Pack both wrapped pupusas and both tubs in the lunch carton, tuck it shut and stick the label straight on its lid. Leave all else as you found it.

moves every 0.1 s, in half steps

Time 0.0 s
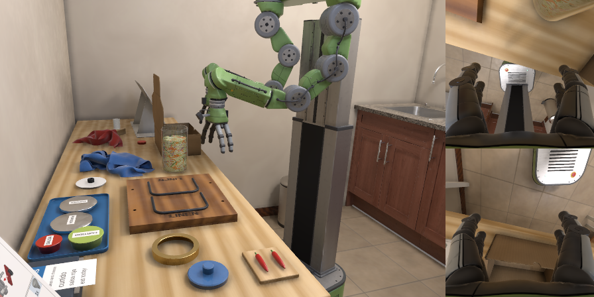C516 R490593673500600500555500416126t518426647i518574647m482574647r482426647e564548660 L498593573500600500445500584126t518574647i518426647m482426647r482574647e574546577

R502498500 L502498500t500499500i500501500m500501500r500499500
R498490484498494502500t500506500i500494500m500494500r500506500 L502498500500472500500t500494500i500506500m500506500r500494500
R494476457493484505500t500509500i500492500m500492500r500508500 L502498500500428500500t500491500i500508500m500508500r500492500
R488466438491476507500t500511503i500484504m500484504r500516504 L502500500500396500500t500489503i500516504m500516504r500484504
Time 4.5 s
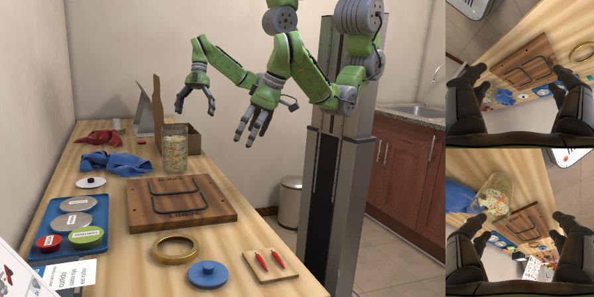C516 R477559569492594466598500479111t518437647i518563647m482563647r482437647e547537613 L523560483468594513463501407111t518564647i518437647m482437647r482563647e595539520

B504504499
B507499500
B515498500
B524498499
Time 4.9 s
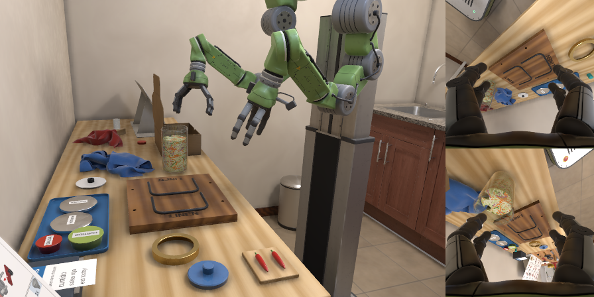C516 R474559570492593465598500478111t518437647i518563647m482563647r482437647e544537611 L520559484467594513463500407111t518564647i518437647m482437647r482563647e592539518

B531497499
B538497498
L495504493 B544496498
B549496498
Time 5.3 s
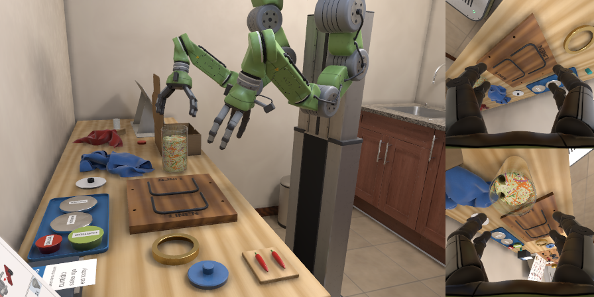C516 R458559562492594466598500478111t518437647i518563647m482563647r482437647e530537605 L503560476468594513462500407111t518564647i518437647m482437647r482563647e577539512

B553495498
B556495497
B558495497
B559495497
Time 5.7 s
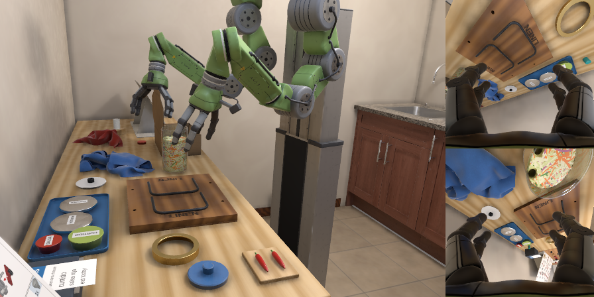C516 R436559555492593465597500477111t518437647i518563647m482563647r482437647e509537597 L481560468468594513462500408111t518564647i518437647m482437647r482563647e556539503

B558495497
B557495497
B554495498
B551496498
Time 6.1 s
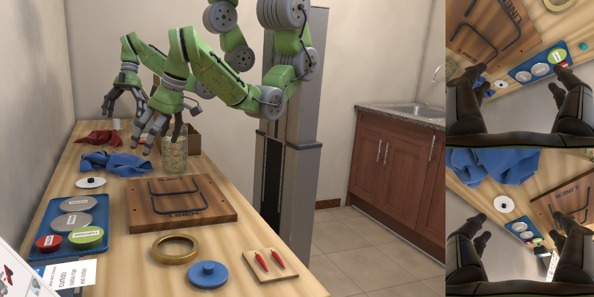C516 R414560547492594466597500477111t518437647i518563647m482563647r482437647e487537588 L458560459468594514461500408111t518564647i518437647m482437647r482563647e533539494

B546496498
B541497498
B534497499
B527498499
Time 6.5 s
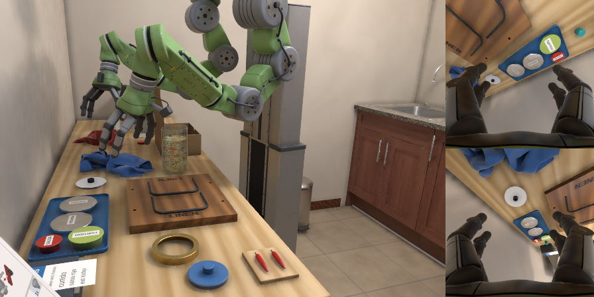C516 R398560541492594466597500476111t518437647i518563647m482563647r482437647e471537582 L442560454468594514461500408111t518564647i518437647m482437647r482563647e517539488

B520498499
B512499499
hold
hold
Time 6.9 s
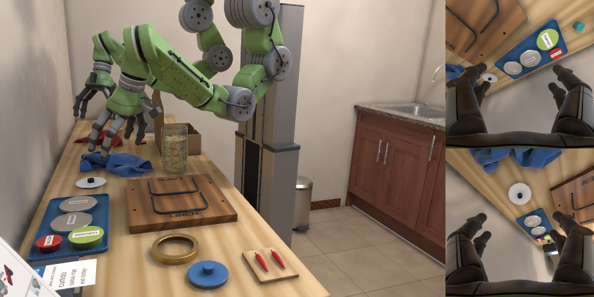C516 R395560540492594466597500476111t518437647i518563647m482563647r482437647e466537580 L438560452468594514460500408111t518564647i518437647m482437647r482563647e511539486

hold
hold
hold
hold
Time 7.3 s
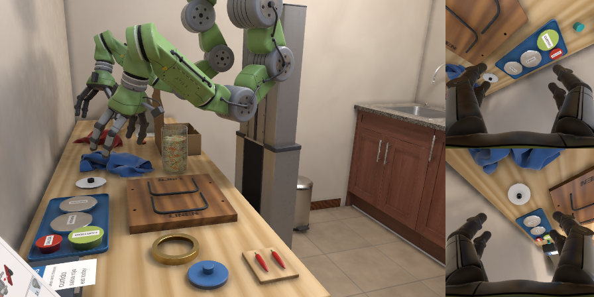C516 R395559540491594466597500476111t518437647i518563647m482563647r482437647e466537580 L439560453468594514460500408111t518564647i518437647m482437647r482563647e511539486

hold
hold
hold
R507520463506502499500t500501500i500499500m500499500r500501500
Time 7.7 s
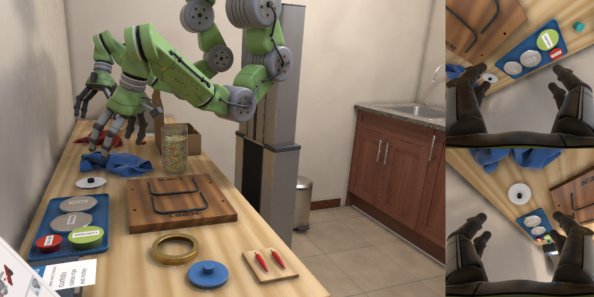C516 R395560540491594466597500476111t518437647i518563647m482563647r482437647e466537580 L439560453468594514460500408111t518564647i518437647m482437647r482563647e511539486

R507546422513504496500
R506562400517504496500
R506564400517504496500
R508564400515504496500
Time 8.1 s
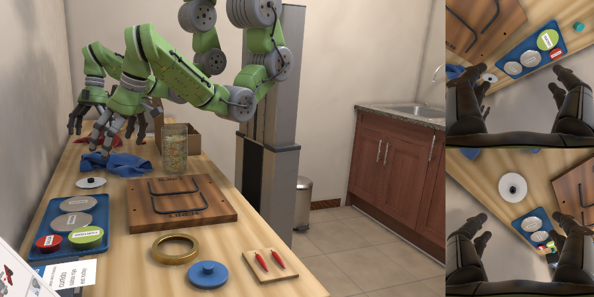C516 R396573520494597478596499473109t518438647i518562647m482562647r482438647e461540573 L438560452468594514461500408111t518564647i518437647m482437647r482563647e511539486

R508564402515504496500
R510562402514504498500 L504498503
R510562402514504498500
R509562404514504498500
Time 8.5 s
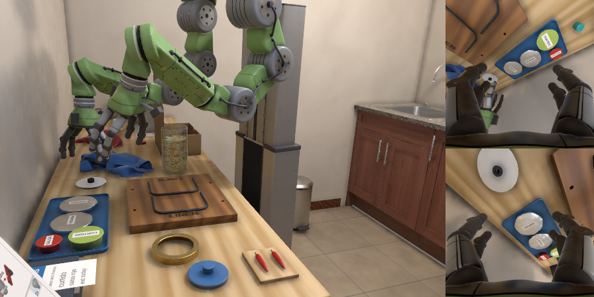C516 R397586500497599489596500471109t518438647i518562647m482562647r482438647e454540561 L439560453468594514461500408111t518564647i518437647m482437647r482563647e511539486

R508564402513504496500
R506564400513504496500
R505558408512504498500
R506536442508502501500
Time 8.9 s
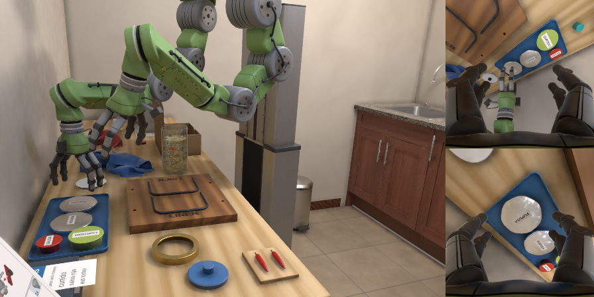C516 R398599480501600500595500468109t518438647i518562647m482562647r482438647e446534543 L438560452468594514461500408111t518564647i518437647m482437647r482563647e511539486

R505512480
R502500502498500502500
hold
hold
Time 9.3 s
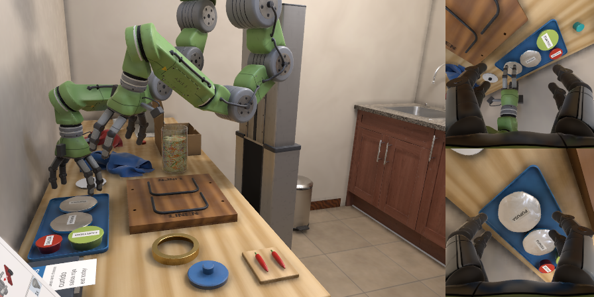C516 R399600479500600500595500468109t518438647i518562647m482562647r482438647e446533540 L439560453468594514460500408111t518564647i518437647m482437647r482563647e511539486

hold
hold
hold
R500502502
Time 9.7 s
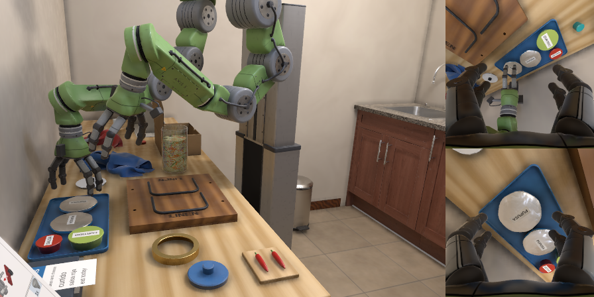C516 R398600479500600500595500468109t518438647i518562647m482562647r482438647e446533540 L439560452468594514460500408111t518564647i518437647m482437647r482563647e511539486

R501504504
R501502504
hold
hold
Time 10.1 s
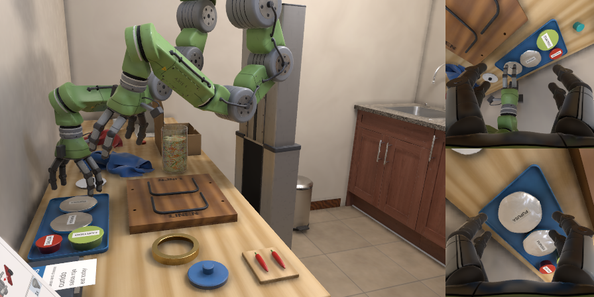C516 R398601479500600500595500468109t518438647i518562647m482562647r482438647e446533540 L439560452468594514460500408111t518564647i518437647m482437647r482563647e511539486

R502516502500488500500t500499500i500501500m500501500r500499500
R501532504500476500500
R501540504500474500500
R501538504498480500500
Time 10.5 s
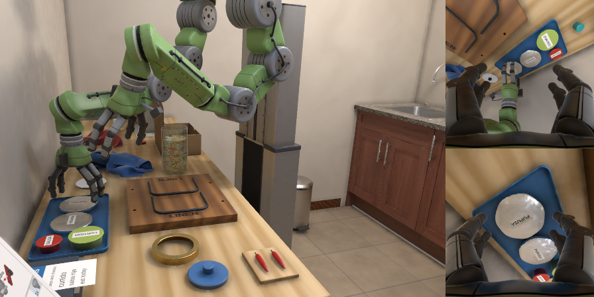C516 R398608479500600500598500482110t518437647i518563647m482563647r482437647e445534540 L439560452468594514460500408111t518564647i518437647m482437647r482563647e511539486

R503536505
R502530502
R502524502
R502516502
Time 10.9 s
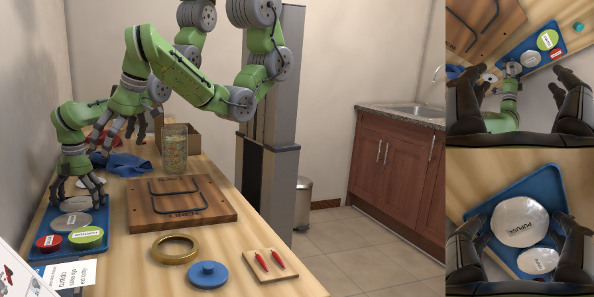C516 R398614480500600500599500485111t518437647i518563647m482563647r482437647e445535540 L439560452468594514460500408111t518564647i518437647m482437647r482563647e511539486

R502508502
R502506502500500500500
hold
hold
Rt500503500i500497500m500497500r500503500
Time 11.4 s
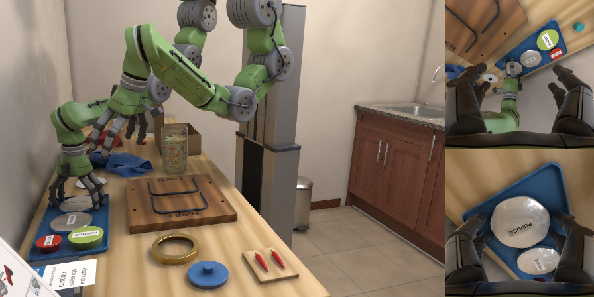C516 R398614480500600500599500485111t518437647i518564646m482564647r482436647e444535539 L439560452468594514460500408111t518564647i518437647m482437647r482563647e511539486

Rt500505500i500495500m500495500r500505500
Ri500494500
R503506505i500494500m500494500r500506500
Rt500503500i500493501m500494501r500506501
Rt500503500i500493501m500493501r500506501
Rt500503500i500493501r500506501
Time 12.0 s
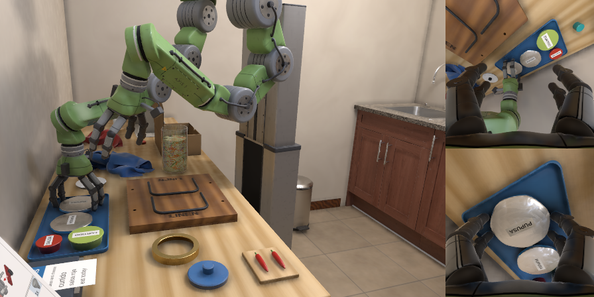C516 R398614479500600499599500485102t518441647i518559646m482559646r482441646e445535539 L439560452468594514460500408111t518564647i518437647m482437647r482563647e511539486

Rt500503500m500494500
Rt500503500i500493500m500494500r500506500
Rt500503500m500494500
Rt500503500i500493500m500494500r500506500
Rt500498500i500498501m500493501r500507501
Rm500498501
Rt500503500i500493501m500494501r500506501
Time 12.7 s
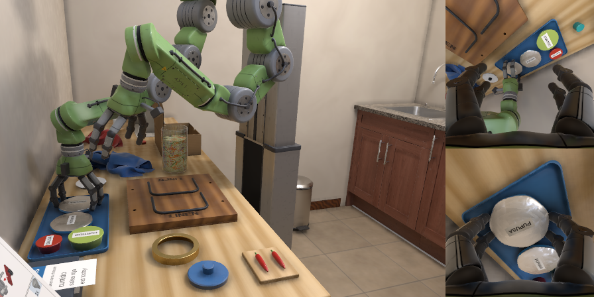C516 R398613479500600499599500485096t518443646i518555646m482554646r482445646e444535539 L439560452468594514460500408111t518564647i518437647m482437647r482563647e511539486

Rt500508501i500487501m500488501r500511501
Rt500511501i500481501m500482501r500517501
Rr500518501
Rm500483500
hold
Rt500510500
hold
R503506506 L498504500500500498500t500496500i500502500m500502500r500498500
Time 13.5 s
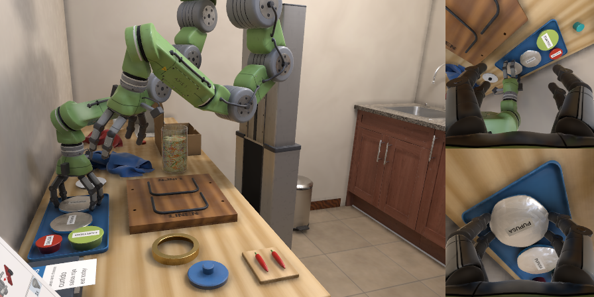C516 R398613479500600499599500485092t519445647i518553646m482552647r482446646e444535539 L439560452468594514460500408111t518563647i518437647m482437647r482563647e511539486

R503500506 L484530482497496492500t500491500i500507500m500507500r500493500
R503490506 L471564464492490483500t500488500i500511500m500511500r500489500
R501470504 L464582455491488477500t500495500i500502500m500502500r500498500
R499448506 L464586453491488477500t500494501i500513501m500513501r500487501
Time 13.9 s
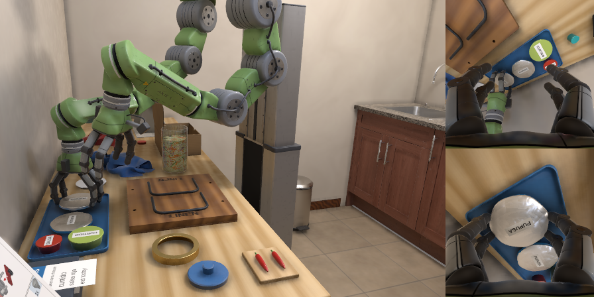C516 R398610480500600500599500485092t519445647i518553647m482552647r482446647e445535540 L433573444480598509466502406093t518553647i518444647m482444647r482556647e505541482

R498432526494502501500 L464586453491488479500t500506500i500501500m500501500r500499500
R497422550490502503500 L466588453491488479500t500501499i500503499m500503499r500497499
R497416566486504502500 L466586455489488478500t500499499i500500499m500500499r500500499
R496414574484504502500e523522564 L468580457489490480500i500501500m500501500e466498483
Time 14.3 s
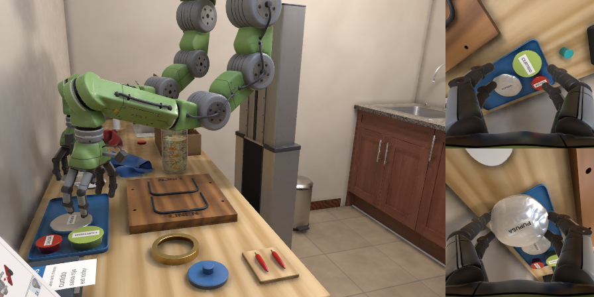C516 R398594489498600491598501483092t519445647i518553647m482552647r482446647e450539551 L426592434496600502474501403087t518553647i518449647m482449647r482551647e493542475

R494418576484504502500 L479548475492494487500t500484500i500523499m500523499r500477499e460492480
R493422578484504502500 L491518491497496495500t500498500i500501500m500500499r500499500
R493426582486504502500 Li500495500m500495500r500505500
R494434588488504502500 Li500489500m500489500
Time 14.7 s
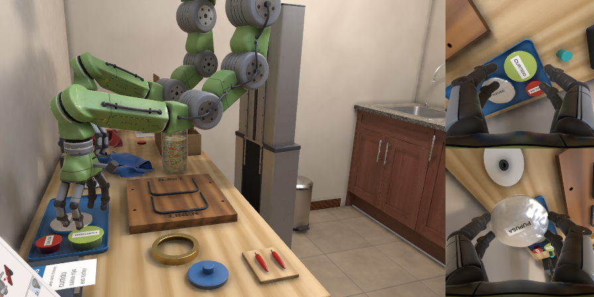C516 R396578505495598479598501480092t519445647i518553647m482552647r482446647e456541564 L424597431500600500476500403081t518549647i518453647m482452647r482547647e489541473

R493440594488504502500
R493448596490502501500
R490452602490502501500
R490456602490502501500
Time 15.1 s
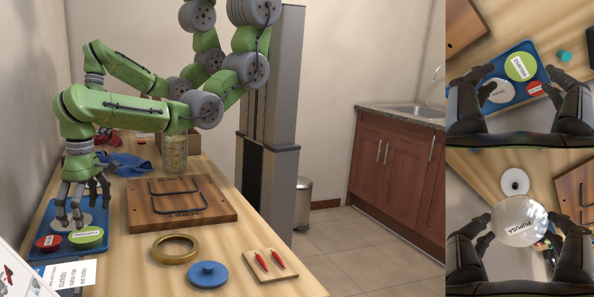C516 R394568525493595471597501478092t519445647i518553647m482552647r482446647e461540574 L424597431500600500476500403084t518550647i518450647m482450647r482550647e489541473

R490456602490502501500
R493460596492502501500
R495472564496502501500
hold
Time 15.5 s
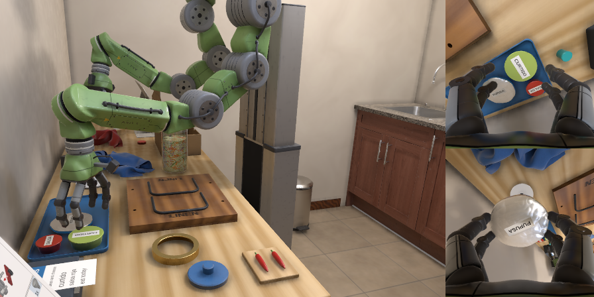C516 R393561541491593466597500476092t519445647i518553647m482552647r482446647e464538579 L424596432500600500476500403084t518550647i518450647m482450647r482550647e489541473

R502496502500500500500
hold
hold
R502498502
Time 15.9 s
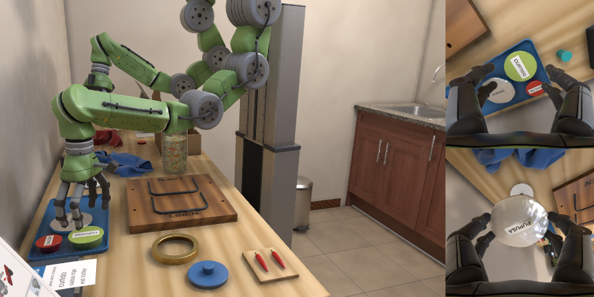C516 R392561540492594466597500476092t519445647i518553647m482552647r482446647e464537579 L424597431500600500476500403084t518550647i518450647m482450647r482550647e489541473

L504500501
R503498505 L504502501
hold
hold
hold
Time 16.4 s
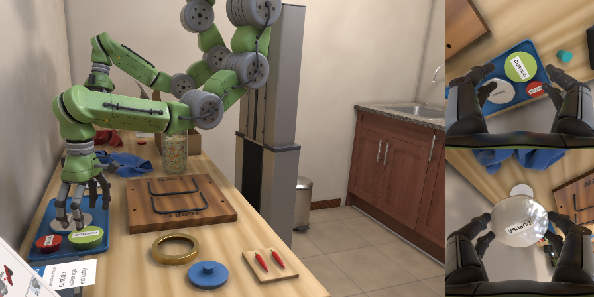C516 R393561541492594466597500476092t519445647i518553647m482552647r482446647e465537580 L424597431500600500476500403084t518550647i518450647m482450647r482550647e489541473

L498526500
L496550499
L498558502
L500546500
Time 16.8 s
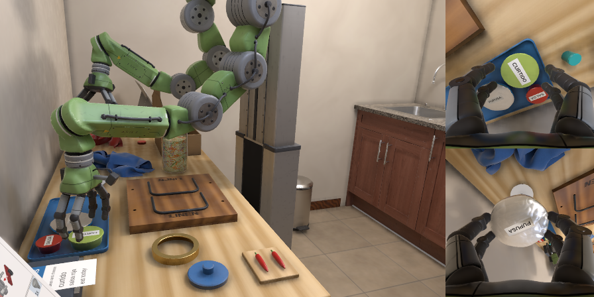C516 R393561541492594466597500476092t519445647i518553647m482552647r482446647e464537580 L423605431500600500476500403084t518550647i518450647m482450647r482550647e488542473

L502536502
L502522500
L502510500
hold
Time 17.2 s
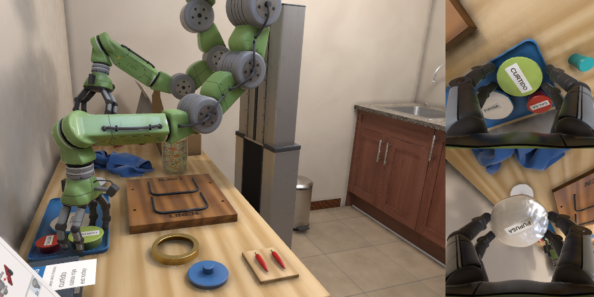C516 R393561541492594466597500476092t519445647i518553647m482552647r482446647e465537580 L423611431500600500476500403084t518550647i518450647m482450647r482550647e488543473

hold
Lt500495500i500502500m500503500r500498500
Lt500493500i500504500m500505500r500495500
Li500504500
Lt500498500i500504500m500505500r500495500
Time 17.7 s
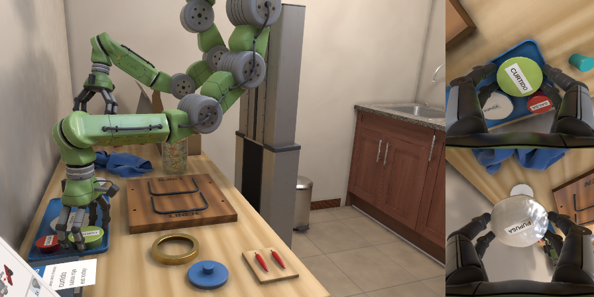C516 R393561541492594466597500476092t519445647i518553647m482552647r482446647e464537580 L423611431500600500476500403075t518544647i518453647m482454647r482546647e488544473

Li500505500m500505500r500495500
Lm500505500r500495500
Lt500496500i500505500m500505500r500495500
Li500505500m500501500r500499500
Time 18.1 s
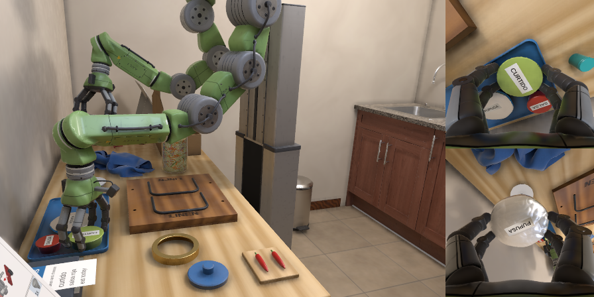C516 R393561541492594466597500476092t519445647i518553647m482552647r482446647e465537580 L423611431500600500476500403069t518543647i518458647m482458647r482542647e488544473

Lt500495500i500505500m500499500r500501500
Lt500499500i500501500m500501500r500499500
Lt500496499i500506499m500508499r500492499
Lt500492499i500511499m500514499r500487499
Lt500490499i500515498m500516498r500485498
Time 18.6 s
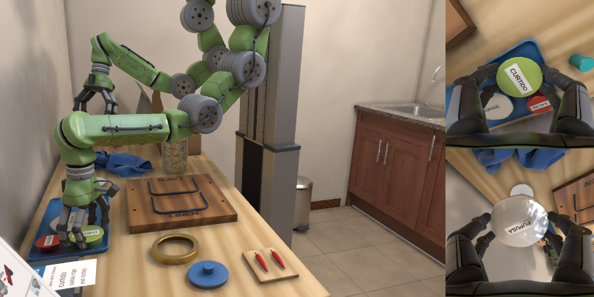C516 R393561541492594466597500476092t519445647i518553647m482552647r482446647e465537580 L423611431500600500476500403063t518540646i518461647m482460646r482540646e488544473

Lm500514498r500487498
hold
Li500512498
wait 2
L502490502
L502482502
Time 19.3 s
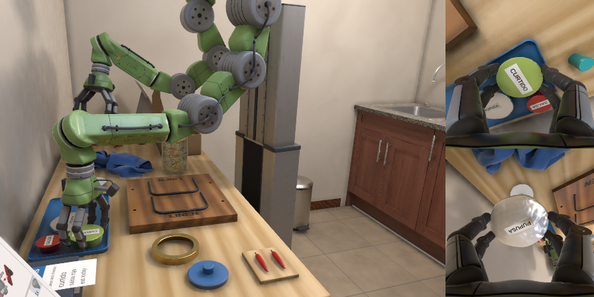C516 R393561541492594466597500476092t519445647i518553647m482552647r482446647e465537580 L423610431500600500476500403061t519539646i518462646m482461646r482539646e488544473

L502468500
L504454503
L507434509501504504500
L514422518505506511500
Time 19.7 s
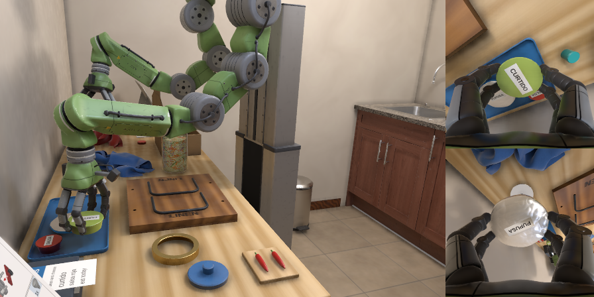C516 R392561541492594466597500476092t519445647i518553647m482552647r482446647e465537580 L424599432497600500475500403061t519539646i518462646m482461646r482539646e489543473

Rt499510501i501484500m501484500r501517500 L519412525506508517500
L522408529507510519500
L524410534507510519500
L523416536507510519500
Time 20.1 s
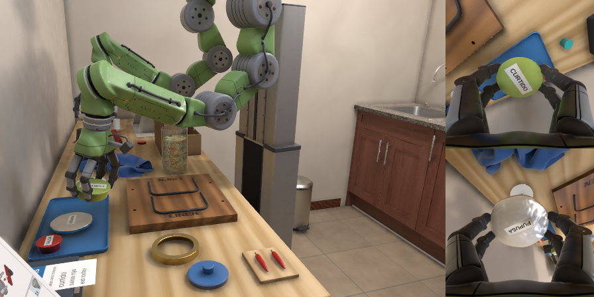C516 R393561541492594466597500476092t518445647i518553647m482552647r482446647e464537580 L428581439483598505469500405061t519539646i518462646m482461646r482539646e497542477

L528418544507510519500
L533418553509510519500
L538420560510510517500
L538430558508510517500
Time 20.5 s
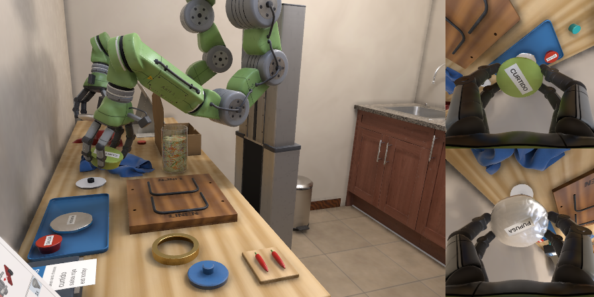C516 R393561541492594466597500476092t518445647i518553647m482552647r482446647e464537580 L434564450470595512462499407061t519539646i518462646m482461646r482539646e506541482

L525456540505508511500
hold
hold
hold
